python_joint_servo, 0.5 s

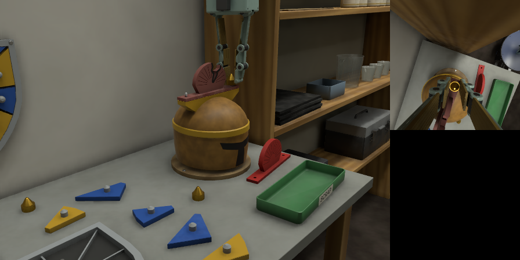R joints -33 44 98 0 38 -69, 705 441 240, 0 0 -100, -98 -21 0, 26. Torso joints 212. Camera 49 1241 420, 68 -67 -32, -71 -71 -3
arm.servo_j([-0.579, 0.760, 1.713, -0.001, 0.670, -1.200])
arm.gripper.move(0.026)
torso.move(0.212)

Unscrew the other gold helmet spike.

arm.servo_j([-0.578, 0.762, 1.702, 0.000, 0.676, -1.951])
arm.gripper.move(0.014)
